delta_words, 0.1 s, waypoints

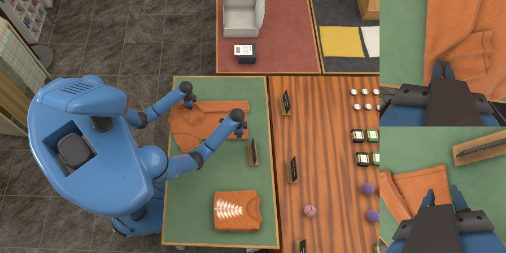R 205 1622 733, 14 99 3, -3 4 -100, 45. L -77 1681 938, 5 100 2, -3 2 -100, 10. Base. Camera 1699, -4 90 43, 100 5 0

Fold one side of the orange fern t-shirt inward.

R right 1 down 1 L left 1 up 7 near 2 open 5 B500500500
